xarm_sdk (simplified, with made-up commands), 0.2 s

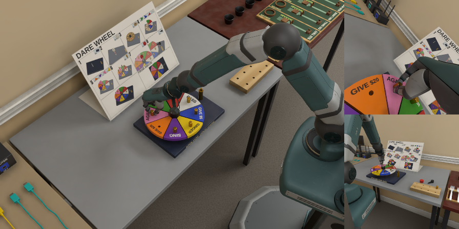R 657 91 86, 9 1 -100, 99 12 9, 1, tips 15 35 124, 16 57 126, 7 45 63. Base. Camera 158 861 1224, 29 -55 -78, -88 -47 -1
arm.set_servo_cartesian([656.9, 90.7, 85.7, 175.0, 0.0, 97.2])
arm.set_gripper_position(7)
arm.move_thumb(15.2, 34.7, 124.2)
arm.move_index(16.2, 56.6, 125.8)
arm.move_middle(6.6, 44.6, 63.1)
base.move(0.0, 0.0, 0.0)

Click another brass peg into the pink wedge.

arm.set_servo_cartesian([656.9, 90.8, 86.3, 175.0, 0.0, 97.2])
arm.set_gripper_position(0)
arm.move_thumb(16.2, 43.7, 121.2)
arm.move_index(17.7, 47.6, 122.2)
base.move(-0.1, 0.0, 0.0)
